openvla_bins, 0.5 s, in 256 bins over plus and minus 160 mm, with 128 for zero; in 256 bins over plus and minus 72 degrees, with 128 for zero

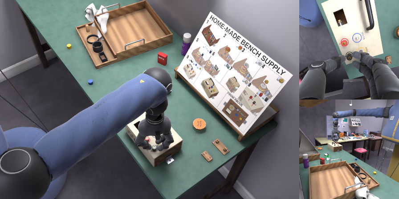R 17 168 1175, 0 60 80, 97 -18 14, 18, tips 0 -21 176, 15 19 178, -15 20 178. Base. Camera 1159, 0 -59 -80

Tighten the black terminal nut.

129 129 126 128 73 55 31 128 128 128 128 128 128 128 128 128 128 128 128
